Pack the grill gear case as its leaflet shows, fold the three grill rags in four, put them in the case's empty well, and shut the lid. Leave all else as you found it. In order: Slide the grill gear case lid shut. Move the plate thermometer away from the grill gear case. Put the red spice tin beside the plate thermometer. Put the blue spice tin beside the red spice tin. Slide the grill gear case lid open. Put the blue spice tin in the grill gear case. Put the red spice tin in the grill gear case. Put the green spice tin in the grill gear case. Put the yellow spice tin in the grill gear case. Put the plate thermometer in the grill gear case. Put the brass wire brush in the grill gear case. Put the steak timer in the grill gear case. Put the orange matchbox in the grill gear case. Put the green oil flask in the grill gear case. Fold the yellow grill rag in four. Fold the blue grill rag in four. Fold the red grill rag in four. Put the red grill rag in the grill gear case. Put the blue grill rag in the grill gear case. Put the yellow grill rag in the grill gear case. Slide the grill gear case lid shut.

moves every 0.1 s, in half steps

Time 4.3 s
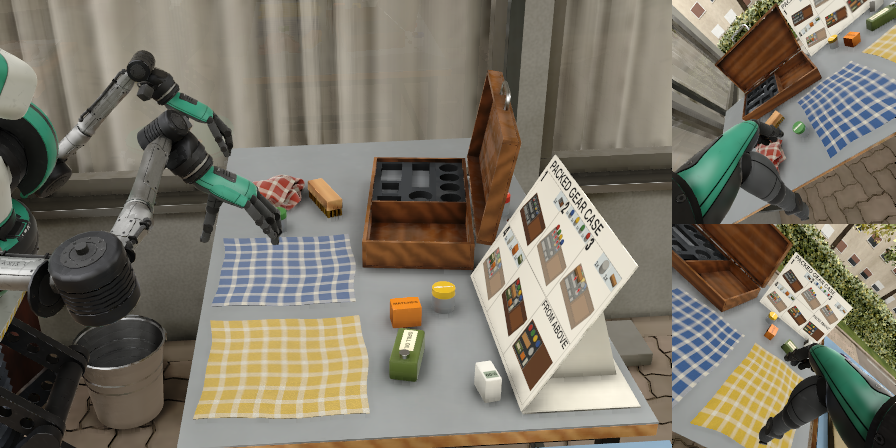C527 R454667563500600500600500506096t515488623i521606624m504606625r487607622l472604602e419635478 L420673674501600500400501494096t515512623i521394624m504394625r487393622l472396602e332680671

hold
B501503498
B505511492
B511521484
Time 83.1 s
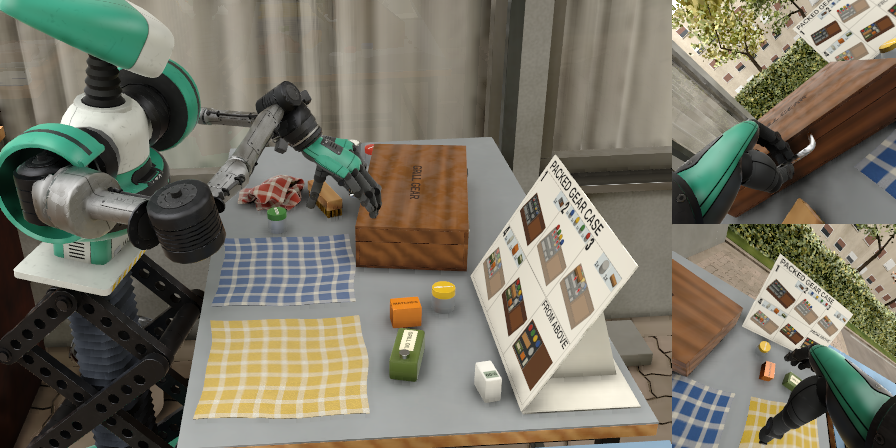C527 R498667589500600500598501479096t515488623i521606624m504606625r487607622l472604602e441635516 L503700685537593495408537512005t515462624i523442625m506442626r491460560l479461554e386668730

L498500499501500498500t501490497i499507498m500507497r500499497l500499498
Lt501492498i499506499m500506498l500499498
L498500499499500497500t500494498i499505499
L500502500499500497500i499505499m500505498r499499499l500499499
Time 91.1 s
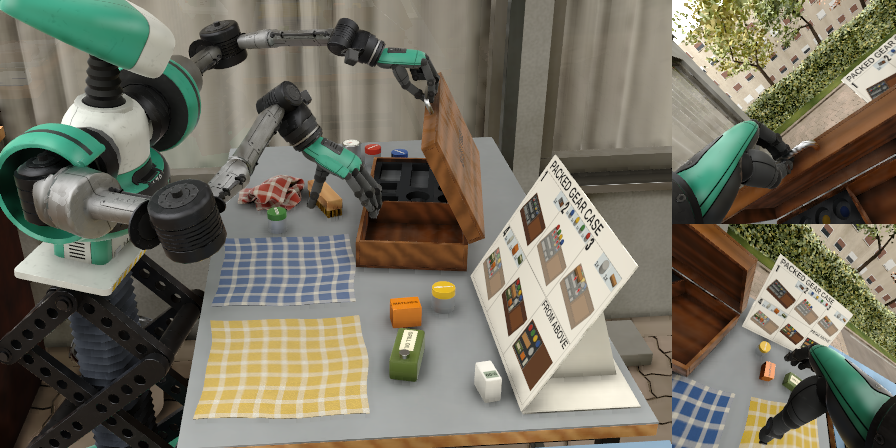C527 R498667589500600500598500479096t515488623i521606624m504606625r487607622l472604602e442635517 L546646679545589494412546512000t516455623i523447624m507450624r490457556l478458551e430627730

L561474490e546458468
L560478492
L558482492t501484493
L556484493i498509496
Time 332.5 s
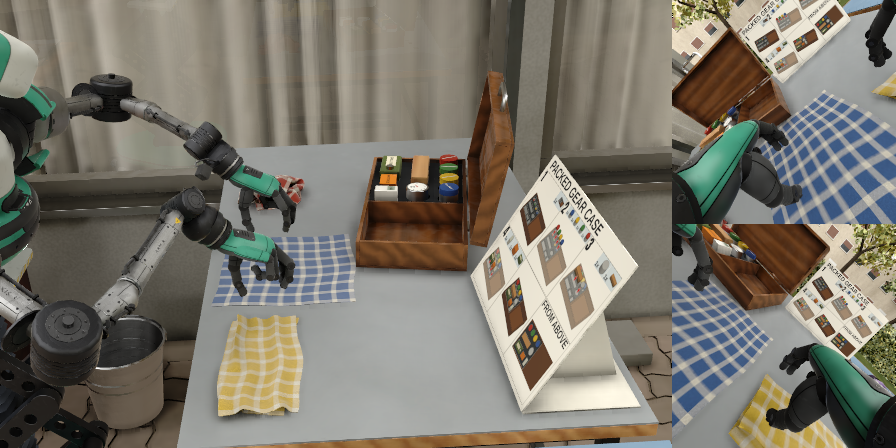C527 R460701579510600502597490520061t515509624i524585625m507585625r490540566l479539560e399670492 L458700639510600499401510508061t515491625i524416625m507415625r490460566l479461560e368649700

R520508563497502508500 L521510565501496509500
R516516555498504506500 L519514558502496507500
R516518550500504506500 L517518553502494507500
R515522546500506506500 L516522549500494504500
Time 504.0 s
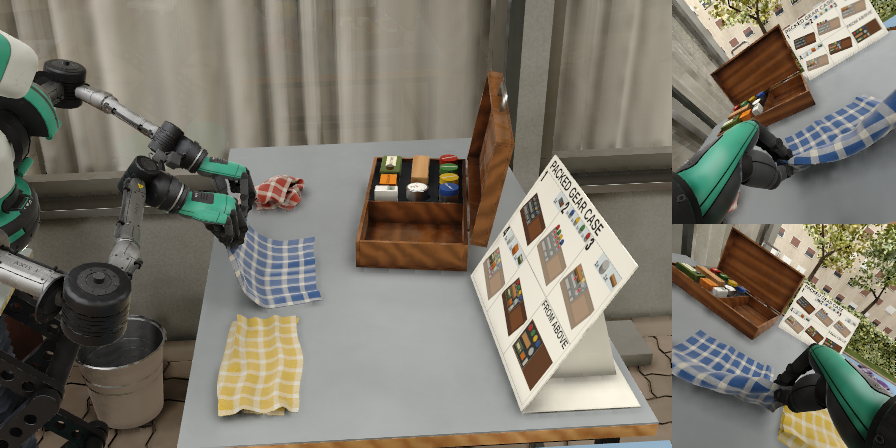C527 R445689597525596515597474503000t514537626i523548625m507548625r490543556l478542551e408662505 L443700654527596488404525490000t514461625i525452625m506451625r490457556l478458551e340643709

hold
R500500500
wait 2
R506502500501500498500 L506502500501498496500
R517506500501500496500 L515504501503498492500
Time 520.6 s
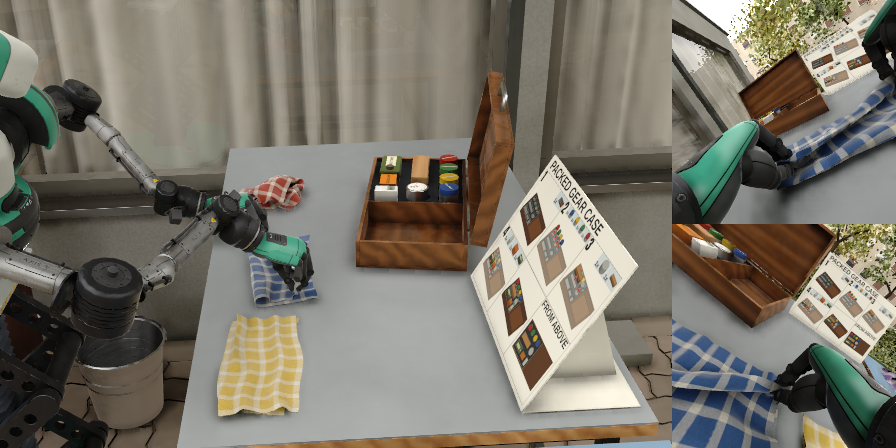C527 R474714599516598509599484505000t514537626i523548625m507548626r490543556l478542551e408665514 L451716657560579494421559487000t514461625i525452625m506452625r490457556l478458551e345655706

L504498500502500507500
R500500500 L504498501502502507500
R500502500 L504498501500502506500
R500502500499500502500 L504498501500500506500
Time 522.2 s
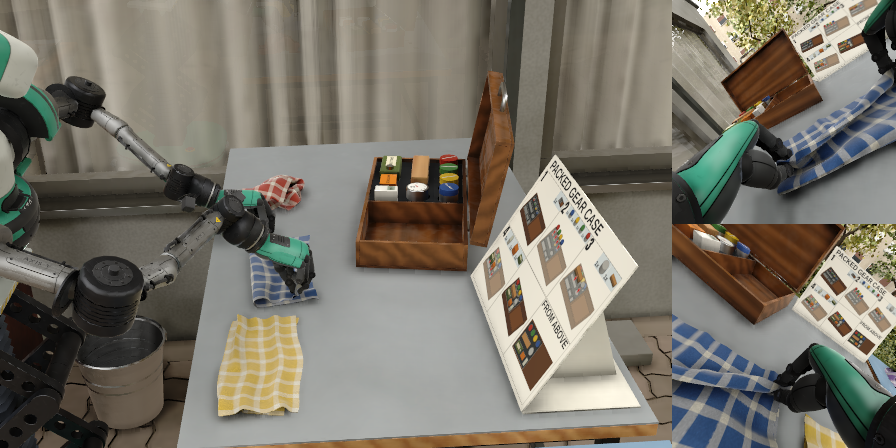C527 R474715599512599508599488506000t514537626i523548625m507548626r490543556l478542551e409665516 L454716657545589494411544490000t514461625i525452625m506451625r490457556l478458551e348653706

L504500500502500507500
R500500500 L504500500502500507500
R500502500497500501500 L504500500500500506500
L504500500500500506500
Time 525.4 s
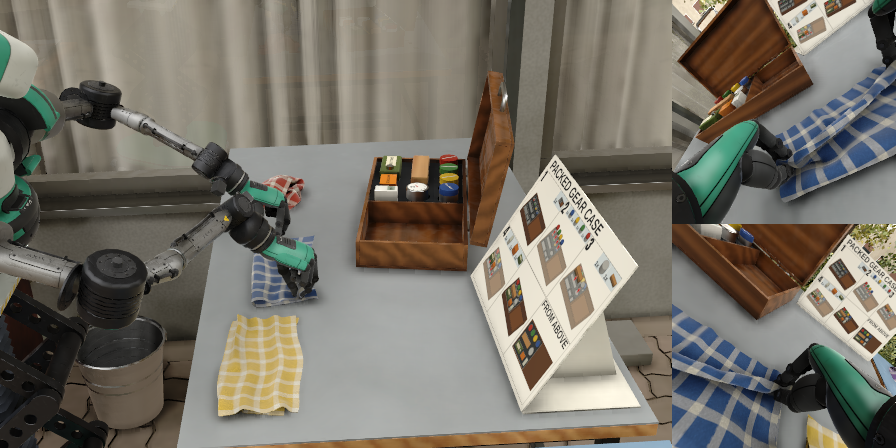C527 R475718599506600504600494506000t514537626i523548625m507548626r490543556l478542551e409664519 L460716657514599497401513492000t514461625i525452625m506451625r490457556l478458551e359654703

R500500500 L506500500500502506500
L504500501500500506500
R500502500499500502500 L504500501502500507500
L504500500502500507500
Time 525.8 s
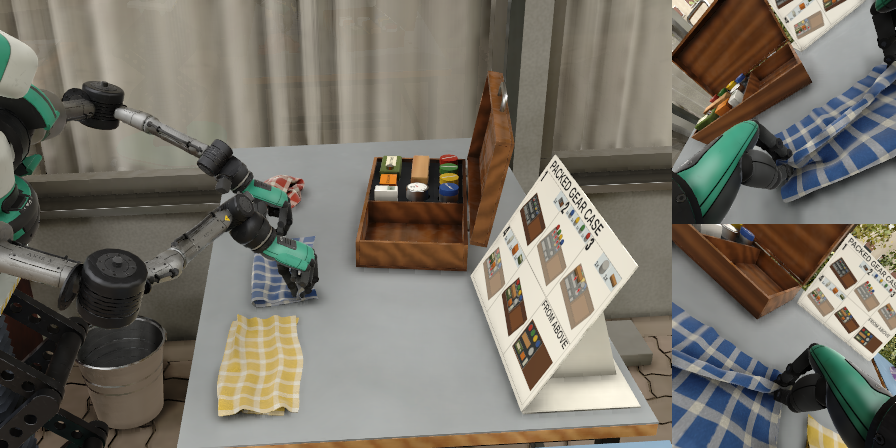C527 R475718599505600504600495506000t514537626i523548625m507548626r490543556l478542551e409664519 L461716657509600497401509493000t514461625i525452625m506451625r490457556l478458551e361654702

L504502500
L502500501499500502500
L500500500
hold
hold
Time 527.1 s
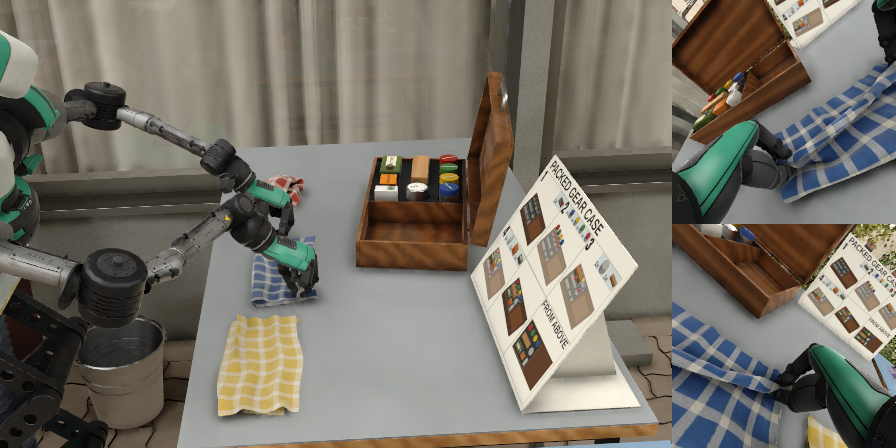C527 R475718599505600504600495506000t514537626i523548625m507548626r490543556l478542551e409664519 L461717657507600497400507493000t514461625i525452625m506451625r490457556l478458551e362655702

L504500500502500505500t502502499i501491501m500489500r500501502l500501501
L509500499502500505500t501520500i501476502m500475501r500501505l501502506
L509500499502500505500t501526500i500471500m500472500r500502505l501502505
L508500501504500506500t500527500i499480500m500478500r500501504l500501504
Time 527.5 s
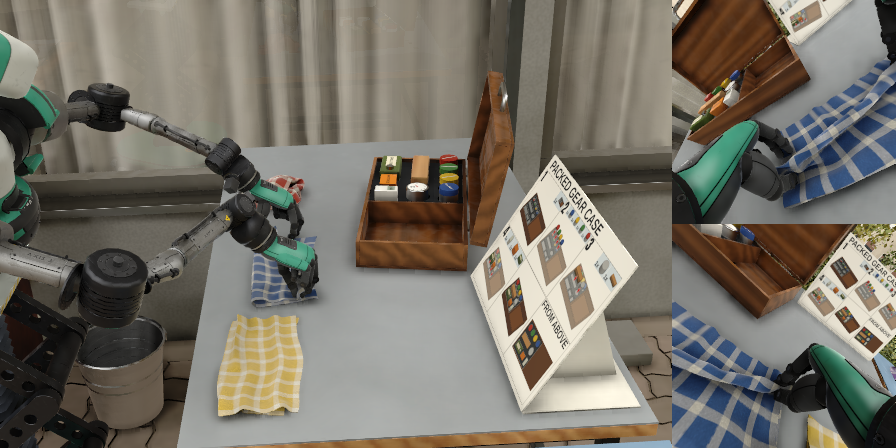C527 R475718599505600504600495506000t514537626i523548625m507548626r490543556l478542551e409664519 L462717657503600499400503493038t515480625i525428626m506427626r490459561l479461556e364655701

L506498500504500506500t500513499i498487498l500500502
L506498500502500505500t500504500i499495499r500500502l500500502
L507498498t500499500r500500502
L508500501r500500502l500500502
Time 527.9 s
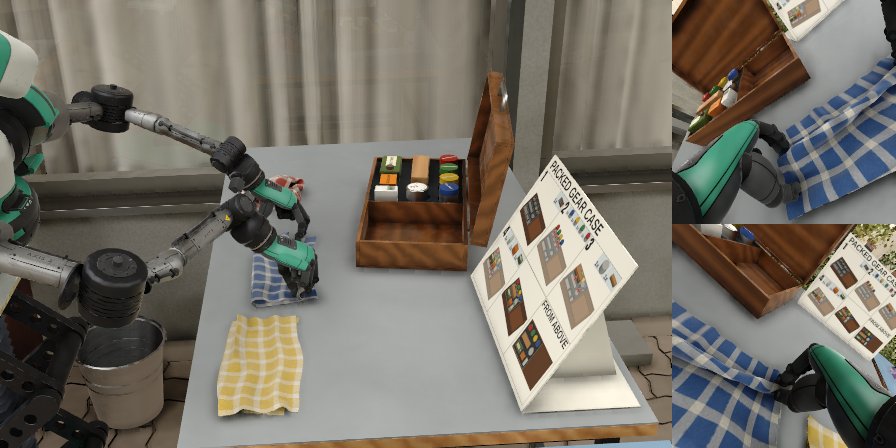C527 R475718599505600504600495506000t514537626i523548625m507548626r490543556l478542551e409664519 L464717657500600500400500493053t515487624i524420625m506420625r490459563l478461558e367655700

L508500501r500500502
L506500500l501500501
L506500500r500501501
L506500500r500501501
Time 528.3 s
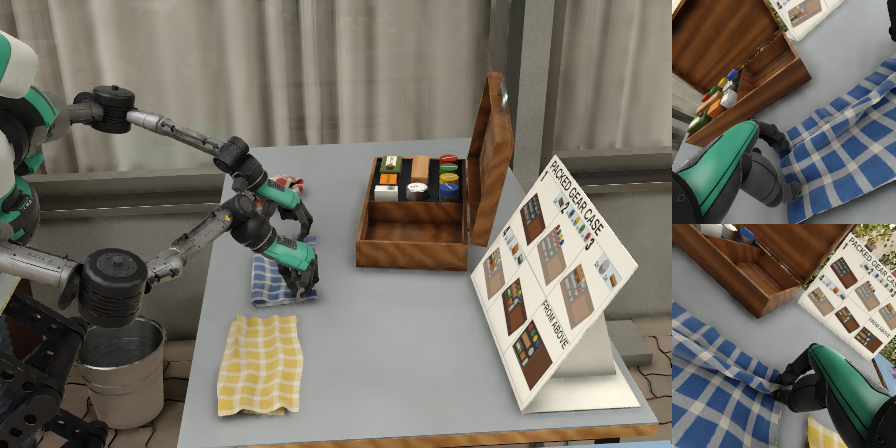C527 R475718599505600504600495506000t514537626i523548625m507548626r490543556l478542551e409664519 L465717657500600500400500493052t515487624i524420625m506420625r490459565l479461559e368656699

L506502500
L506502500
L506502500
L506502500
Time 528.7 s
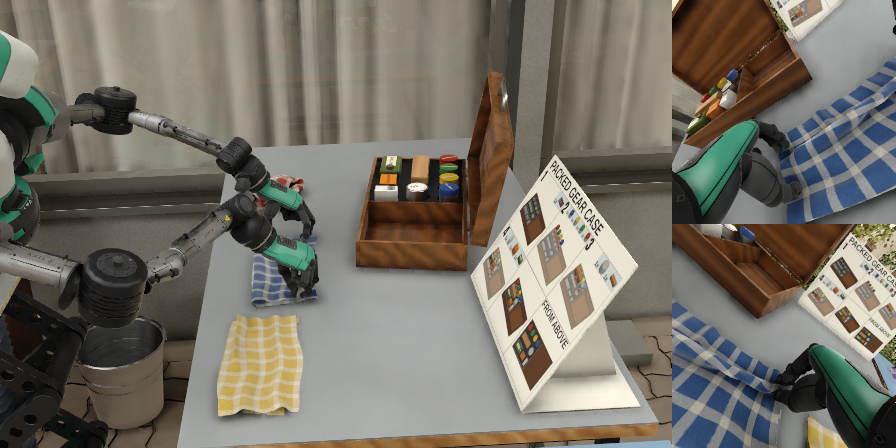C527 R475718599505600504600495506000t514537626i523548625m507548626r490543556l478542551e409664519 L467718657500600500400500493052t515487624i524420625m506420625r490460566l479461559e369656698

L506502500
L506502500
hold
hold
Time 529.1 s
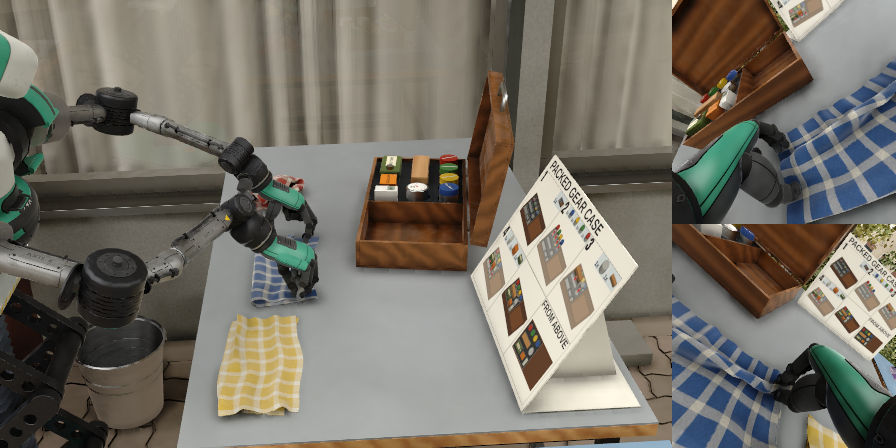C527 R475718599505600504600495506000t514537626i523548625m507548626r490543556l478542551e409664519 L468718658500600500400500493053t515488624i524420625m506420625r490460566l479461559e370656698

L500504500
hold
Lt501499500
Lt501498501
Lm501499500
hold
R503500499t502517494i499495498m499496497 L498502499m500499500
R504498500t502503497i501507501m500508499r500499502l501498502 L500500500
R506496500t501488499i502519502m500517499r500498507l500499505 L500496500
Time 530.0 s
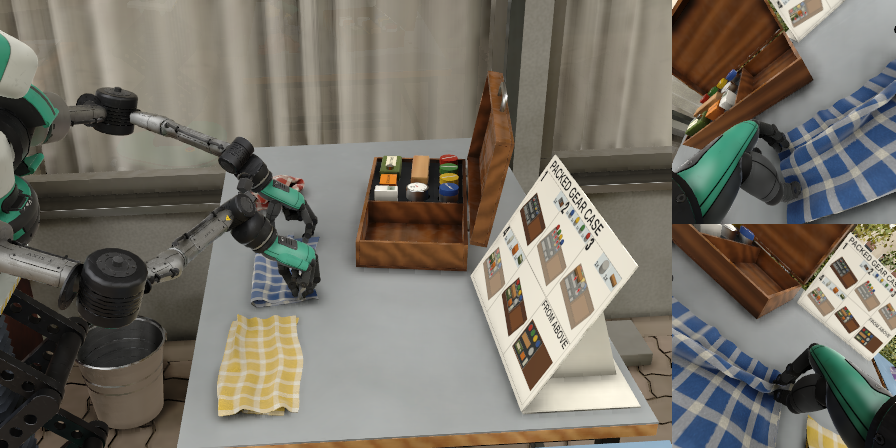C527 R476718599505600504600495506000t514537625i524550625m507552625r490542557l479541552e410664519 L468717658500600500400500493052t515487625i524420625m506419625r490460566l479461559e370656698

R506494502t501482499i501525501m499521500r500498509l500498505 L500494500
R504494501t500481500i500522499m499521500l500499504 L500492500t501499499
R502492501t500490500m500512500r500500504l500500502 L499492502t500500499
R502494501i499505499l501500502 L498492499
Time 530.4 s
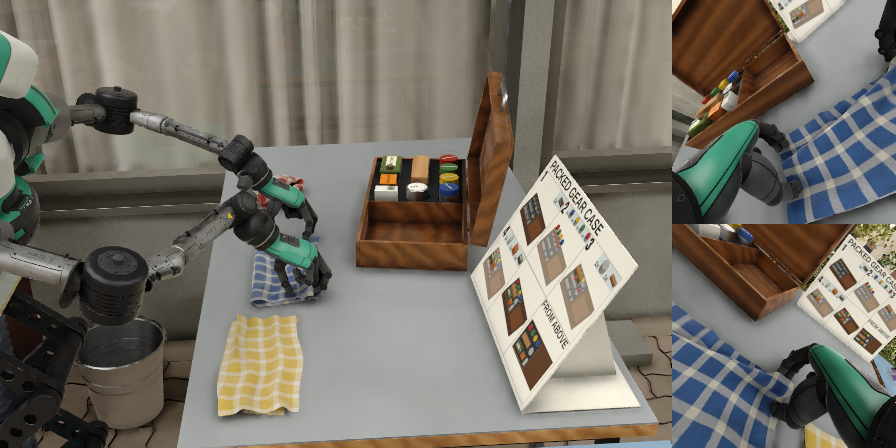C527 R477717599505600504600495506040t515519624i524574626m506574625r490540565l478540557e410664520 L468716658500600500400500493051t516486624i524420625m506419625r490460566l479461559e369656698

Rr500500501 L498496499
R500500500l501499502 Lt500501500
Rl500500502
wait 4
R494486498497500501500 L498490499
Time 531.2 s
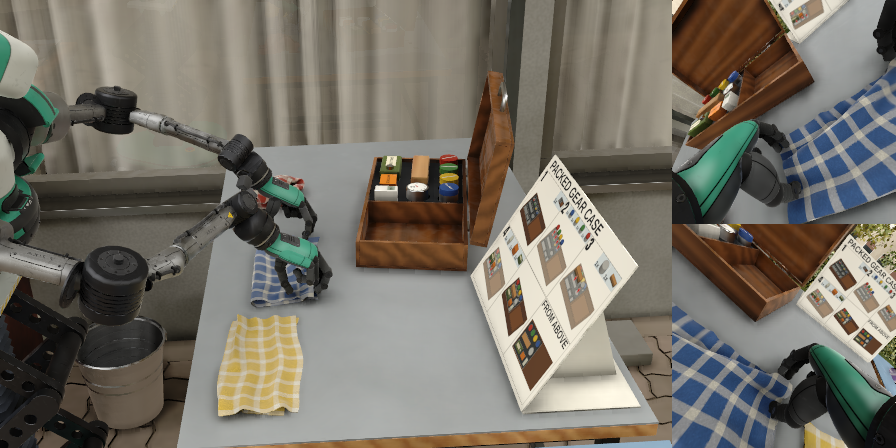C527 R477717599505600504600495506040t515519624i523575625m507574625r490540566l479539560e410663520 L468716658500600500400500493052t515486624i524420625m506419625r490460566l479461559e369656698

R488472498495500502500 L496478500m500501500
R480464497494498504500 L491470501
R470466493494498504500 L482470502500502500500t500498500i500502500m500502500
R458478493496500505500 L473476503500504500500t500496500
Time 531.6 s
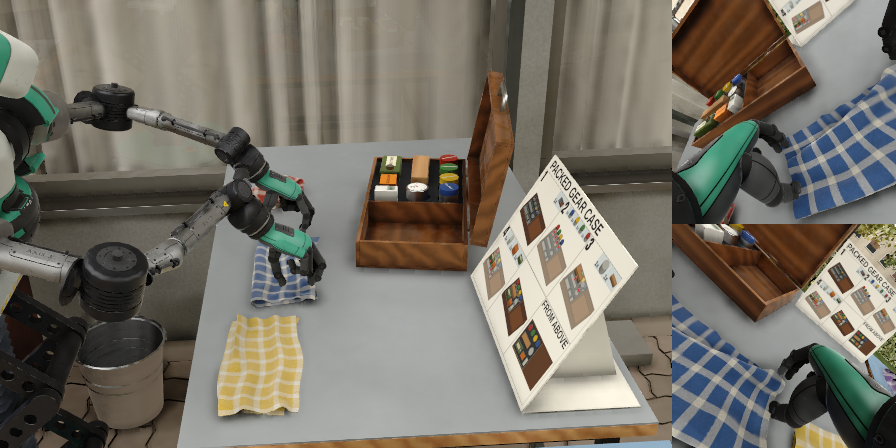C527 R473711598503600501600497507040t515519624i523575625m507574625r490540566l479539560e410661519 L466711658501600501400501494051t515486624i524420625m506420625r490460566l479461559e368654699

R448492491 L464484504t500498500m500502500
R443504492e495504473 L457496506498504499500t500498500
R442506489e495504473 L456502505500504500500t500493499i500504500m500504499r500500499l500500499
R443506492e494506476 L456504503499504502500t499500500i500500501m500501500r500500501l500500501
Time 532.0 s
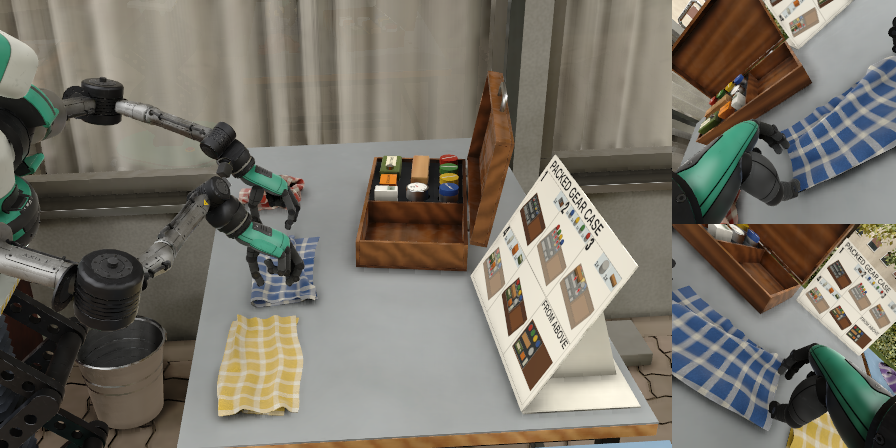C527 R462710597502600500600498507040t515519624i523575625m507574625r490540566l479539560e410662513 L458709659501600500400501496045t515483624i524422625m506422625r490460566l479461559e360652703

R446508491e492508480 L461502503499504502500t500496500i500502500m500502500r500500499l500500499
R456506492 L469502503t500500501i500502500r500500501l500500501
R468504495 L478502502500502500500t500497500
R484502498 L489502502500502500500t500492499i499505499m500504499r500500498l500500499
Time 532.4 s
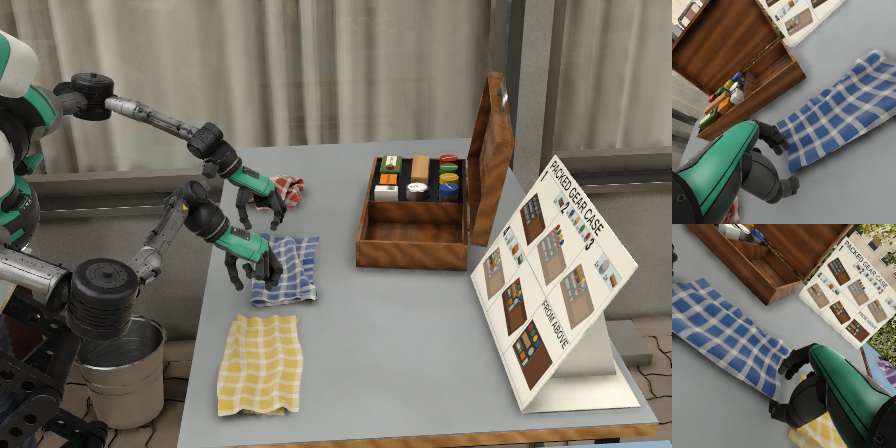C527 R452711595501600500600499507040t515519624i523575625m507574625r490540566l479539560e408663510 L451710659501600500400501498041t515480624i524425625m506424625r490460566l479461560e355650705

Lt500501500i500501500m500501500r500500501l501500500
R500500500 Lr500500501
Lr500500501l500500501
Li500499500
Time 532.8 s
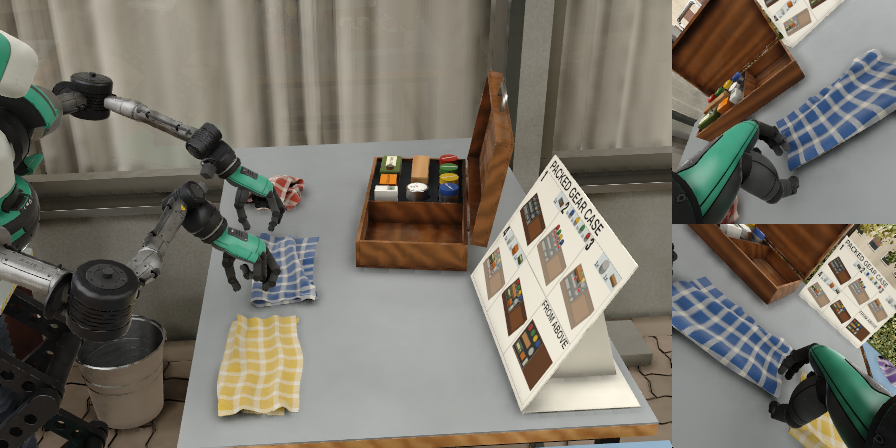C527 R452712595501600500600499507040t515519624i523575625m507574625r490540566l479539560e408663510 L451710659501600500400501499040t515481624i524426625m506426625r490460566l479461560e355650705

hold
L500498500
L500496500
hold
hold
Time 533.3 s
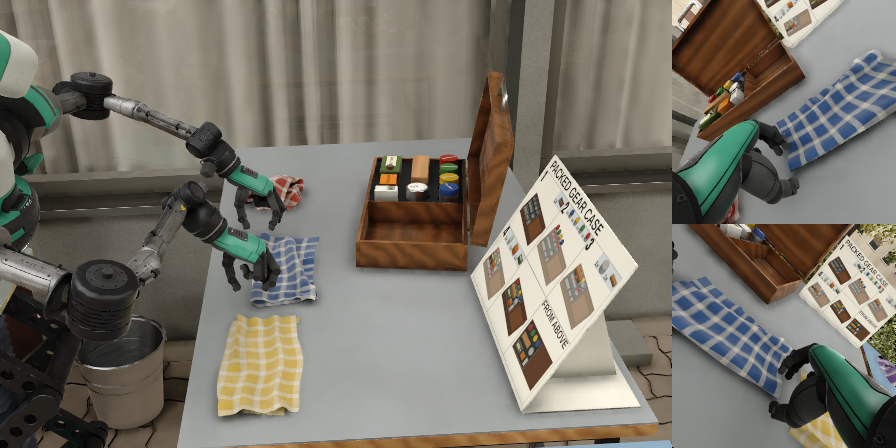C527 R452712595501600500600499507040t515519624i523575625m507574625r490540566l479539560e408663510 L451710659501600500400501499040t515481624i524426625m506426625r490460566l479461560e355650705

hold
R500508504 L501510498
R502518507 L503518497
R503524510 L505526493
R503526510 L507528494
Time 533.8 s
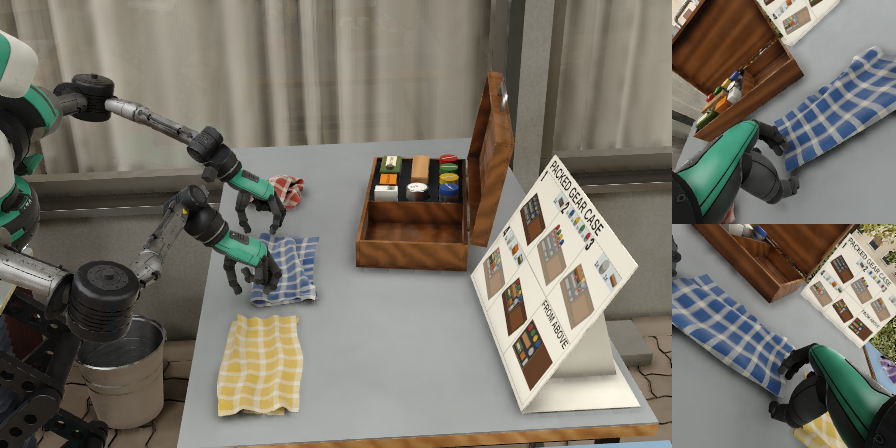C527 R452715596501600500600499507040t515519624i523575625m507574625r490540566l479539560e408665511 L451713659501600500400501499040t515481624i524426625m506426625r490460566l479461560e356651705

R503524510 L505526493
R502518507501500498500 L503518497
hold
hold
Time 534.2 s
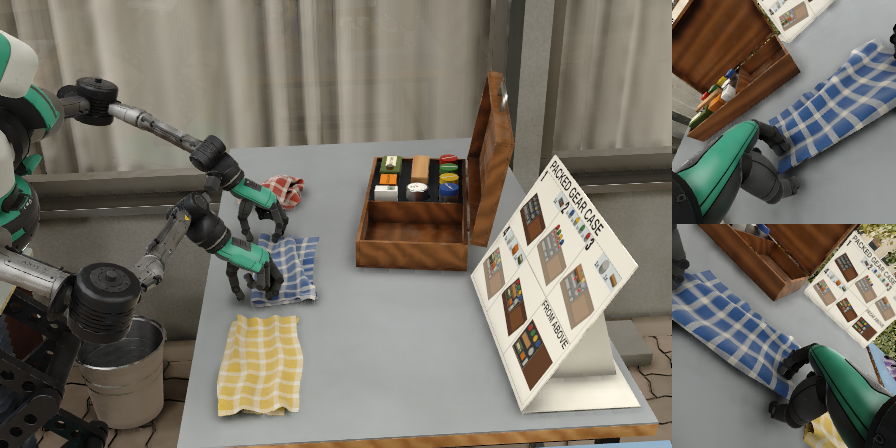C527 R453718598502600500600498507040t515519624i523575625m507574625r490540566l479539560e408667513 L452717658501600500400501499040t515481624i524426625m506426625r490460566l479461560e357652704

hold
R500500500
R500502500 L500502500
R500504500 L500504500
L501504498
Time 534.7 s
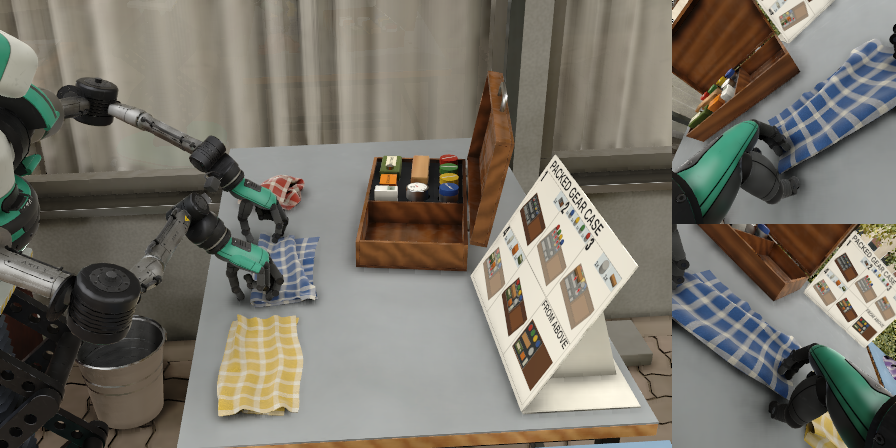C527 R453719598502600500600498507040t515519624i523575625m507574625r490540566l479539560e407667513 L452717658501600500400501499040t515481624i524426625m506426625r490460566l479461560e357653704

R500502500 L498504499
R500504500 L498504499
L500504500500498500500
Rm500500501 L500504500
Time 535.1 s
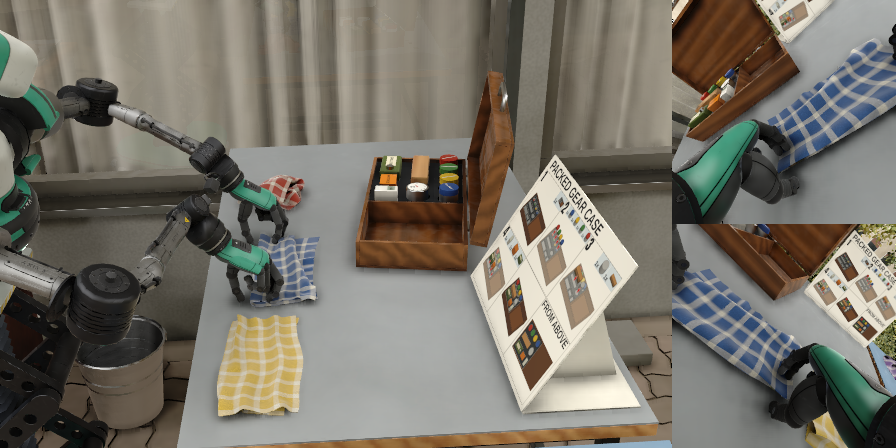C527 R453719598502600500600498507040t515519624i523575625m507574625r490540566l479539560e407667513 L452718658501600500400501499040t515481624i524426625m506425625r490460566l479461560e357653704

Lm500500501
Rm499500501
hold
Rt500505500i500495500m500495500 Lt500495500i500504500m500504500
Lm500505500
Rt500505500m500495500 Lt500495500i500504500
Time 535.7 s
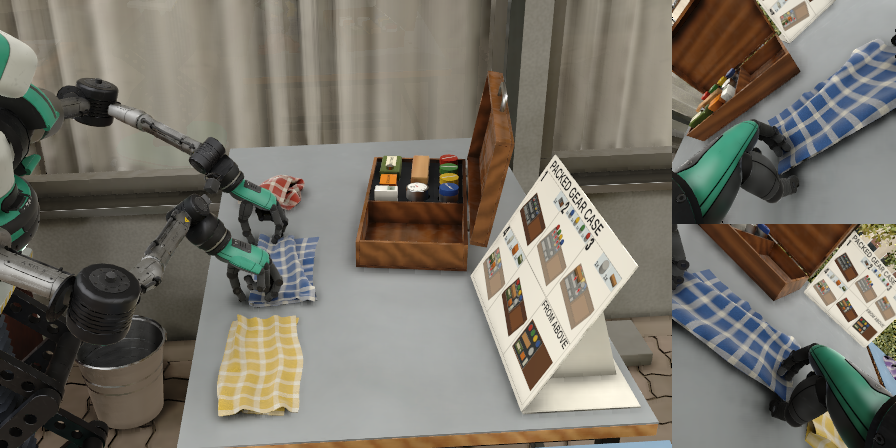C527 R453719598502600500600498507034t515523624i523571625m506571625r490540566l479539560e407667513 L452718658502600500400502498034t515478624i524429625m506428625r490460566l479461560e357653704

Rt500504500i500495500m500495500 Lt500496500i500504500m500504500
Rt500504500i500495500m500496500 Lt500496500i500504500m500504500
Rt500504500m500496500 Lt500496500i500504500m500504500
Rt500504500i500495500m500496500 Lt500496500i500504500m500504500
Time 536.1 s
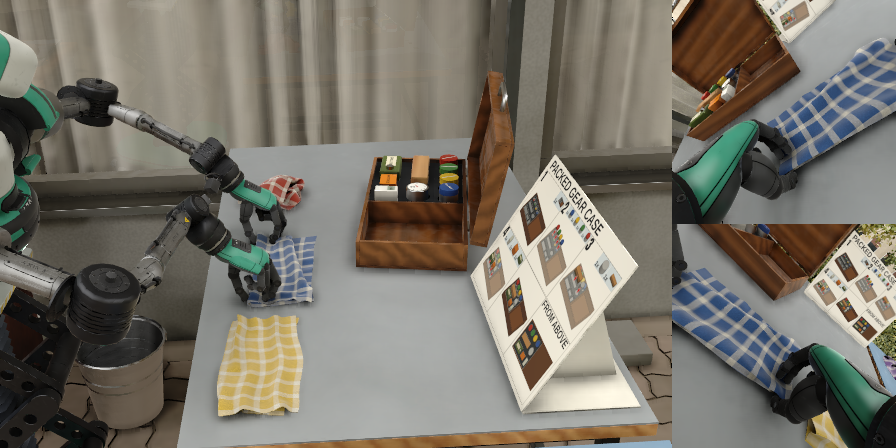C527 R453719598502600500600498507024t515527624i523566625m506566625r490540566l479539560e407667513 L452718658501600500400501498025t515473624i524433625m506433625r490460566l479461560e357653704

Rt500504500i500495500m500496501 Lt500496500i500504500m500504500
R500504500t500504500i500495500m500496501 Lt500496500i500504500m500504500
Rt500504500i500495500m500496500 Lt500496500i500504500m500504501
R498502499t500505500i500495500m500495500 Lt499496500i500504500m500504501
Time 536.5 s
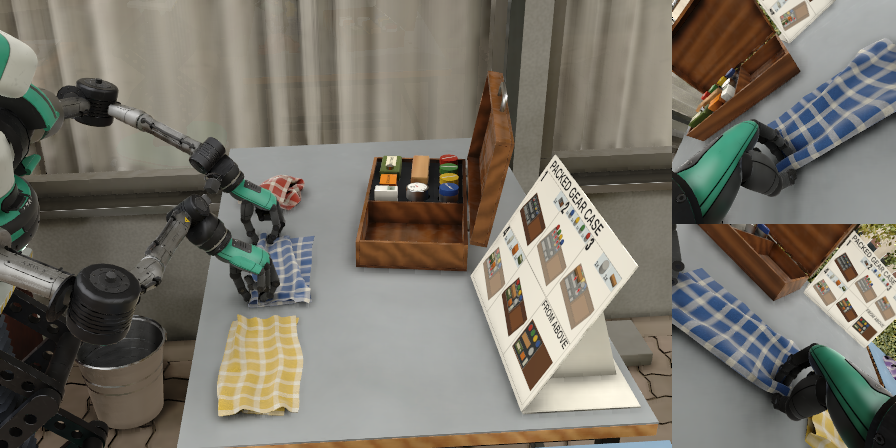C527 R453719598502600500600498507015t515531624i524561626m506561625r490540566l479539560e407667513 L452718658501600500400501498017t516468625i524437625m506438625r490460566l479461560e357653704

Rt500505500i500495500m500495500 Lt499495500i500504500m500504500
R498504499t500505500i500494500 Lt500495500i500505500m500505500
R500504500t500505500i500494500m500496500 Lt500495500i500505500m500505500
Rt500505500i500494500m500496501 Lt500495500i500505500
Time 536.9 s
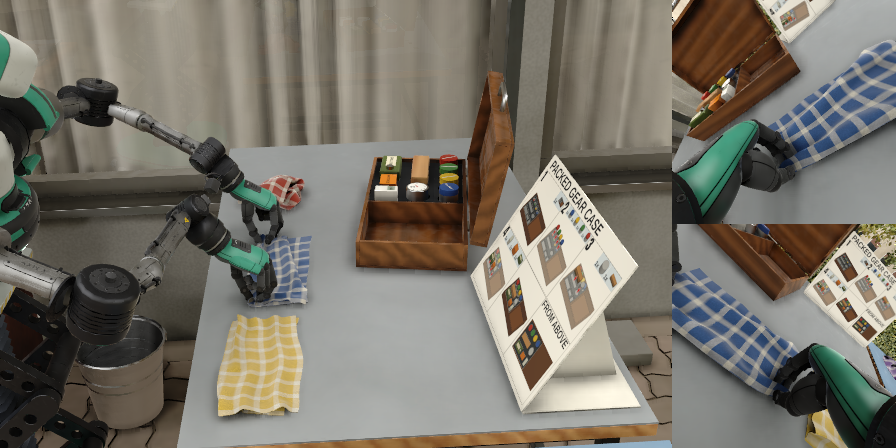C527 R453719598502600500600498507005t515536625i524555626m506556625r490540566l479539560e407667513 L452718658501600500400501498006t515464625i524442625m506443625r490460566l479461560e357653704

Rt500506499i500493499m500496500 Lt500494500i500505500m500505500
Rt500507499i500493498m500495500 Lt500493499i500505500m500505500
R500504500t500507499m500494499 Lt500492499i500506500m500505500
Rt500503499m500495500 Lt500492499i500506499m500506500
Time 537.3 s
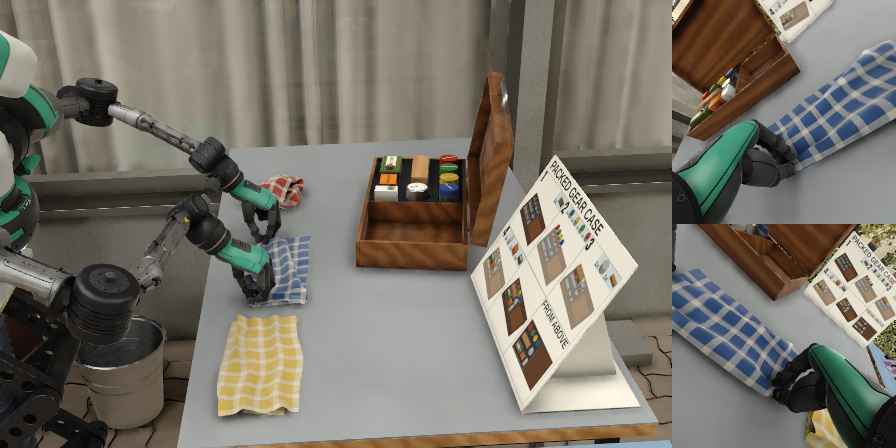C527 R453719598502600500600498507000t515538626i525550625m507552626r490540566l479539560e407667513 L452717658501600500400501498000t515461625i524447626m506447626r490460566l479461560e357653704

Rt500506498i499498499m499498499 Lt500497499i500507498m500501499
R498504499t500511497i498496499m499497498r500500498l500500499 Lt500491497i499505498m500504498l500500499
Rt501514496i498495498m499496497r500500497l501500497 L498504499t501486495i497506498m499506497r500500497l501500497
hold
